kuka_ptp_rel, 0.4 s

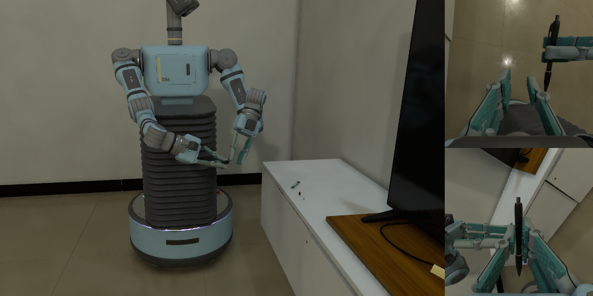R joints 50 -16 35 -126 80 -24, 487 137 599, -6 90 -44, 45 -36 -82, 9. L joints 16 20 118 42 -103 30, 425 196 594, 39 -37 -84, 7 -90 43, 26. Torso joints 37. Camera 1545 0 963, -95 12 -28, 13 99 0

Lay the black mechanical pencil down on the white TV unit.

R: PTP_REL {A1 0.04, A2 -0.02, A3 -0.08, A4 -0.02, A5 -0.04, A6 -0.01}
R: GRIP(0.0)
L: PTP_REL {A1 -1.81, A2 -10.77, A3 0.40, A4 -7.84, A5 2.50, A6 -5.03}
